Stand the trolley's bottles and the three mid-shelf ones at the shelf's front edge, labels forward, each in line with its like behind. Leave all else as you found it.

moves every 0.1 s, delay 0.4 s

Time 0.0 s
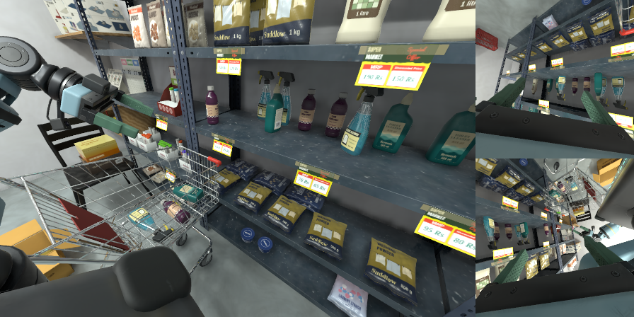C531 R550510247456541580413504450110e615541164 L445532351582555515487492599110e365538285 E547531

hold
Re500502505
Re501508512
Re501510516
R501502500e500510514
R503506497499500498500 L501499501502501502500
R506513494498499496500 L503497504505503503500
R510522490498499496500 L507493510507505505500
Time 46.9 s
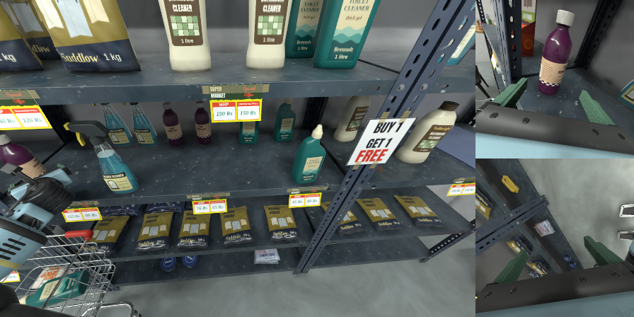C539 R589680261489585552474548416110e584608160 L337597354420521557558500581103e370592247 E510539

L475501518
L478501517
L483501513
L489501509
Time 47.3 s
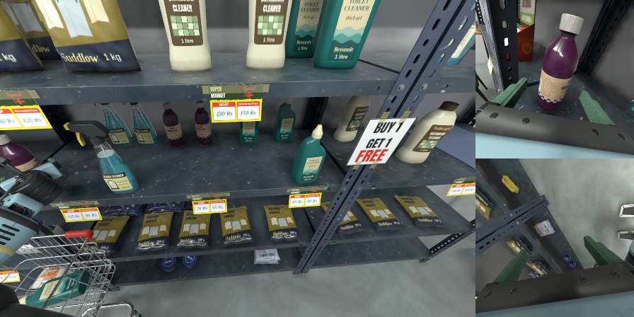C539 R589680261489585552474548416110e584608160 L326595360420521557558500581103e369588252 E510539

L495500504
L498500501
hold
L500500500500500500460
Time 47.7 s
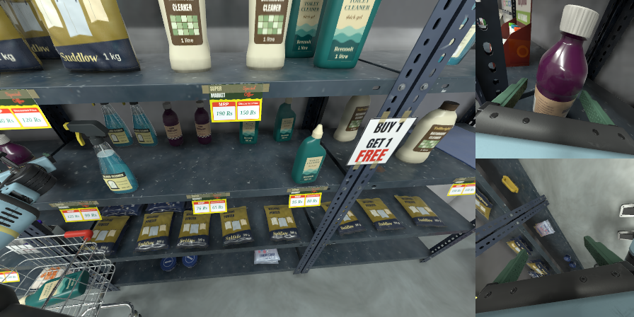C539 R589680261489585552474548416110e584608160 L316595367420521557558500582103e370586259 E510539

L500500500500500500460
L500500500500500500460
L500500500500500500464
hold
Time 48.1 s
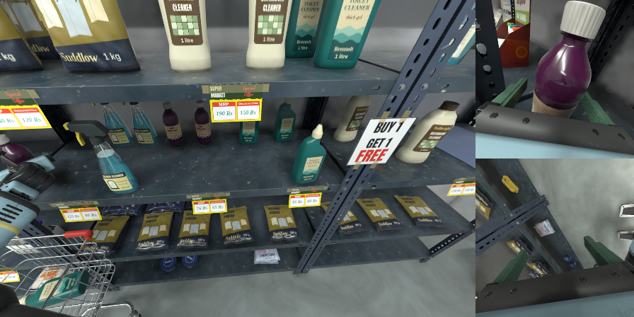C539 R589680261489585552474548416110e584608160 L315596368420521557558500581103e371586260 E510539

hold
hold
L500495500
L500489500
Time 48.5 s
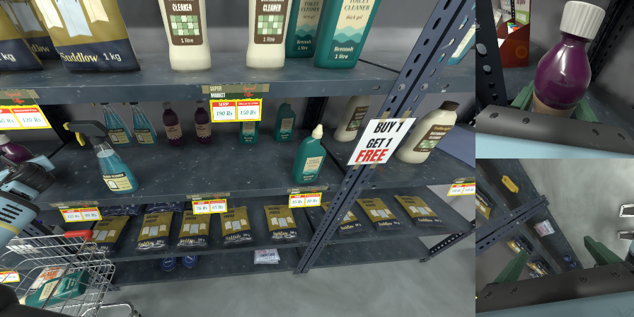C539 R589680261489585552474548416110e584608160 L315595368420521557558500581066e371586260 E510539

L500483500
L501483500
L501489500
L500494500
hold
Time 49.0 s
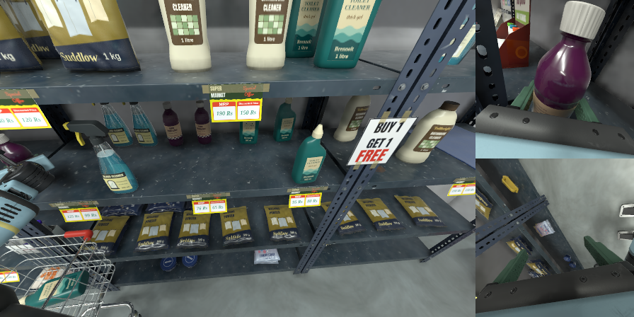C539 R589680261489585552474548416110e584608160 L315594368420521557558500581066e370585260 E510539

hold
L502498499500503500500
L504497498500506500500
L510497495500508500500e489491481
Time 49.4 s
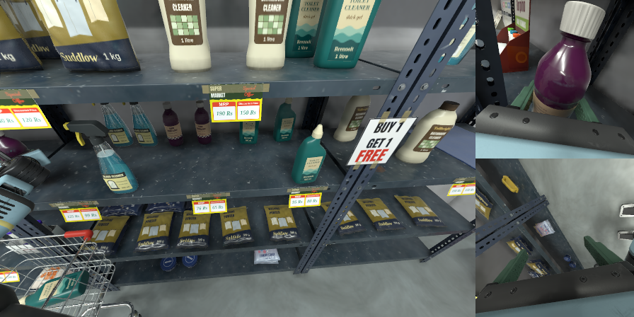C539 R589680261489585552474548416110e584608160 L315590368420521557558500581066e369584260 E510539

L519497491500511500500e487492474
L532496485500514501500e491502464
L542496479500516501500e494507458
L546494475501516500500
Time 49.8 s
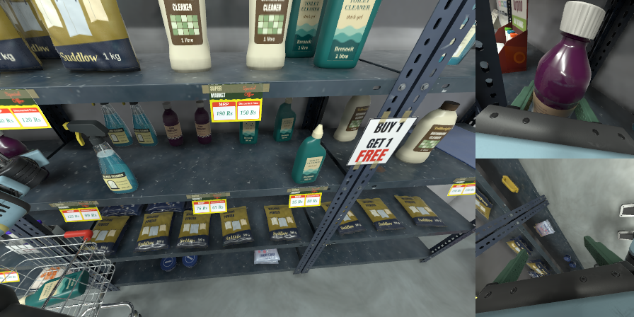C539 R589680261489585552474548416110e584608160 L316589367423521560562500579066e368583258 E510539

L549494475501516500500
L550495477500516500500
L551495478500516500500e501501467
L552495479501515500500e501500470
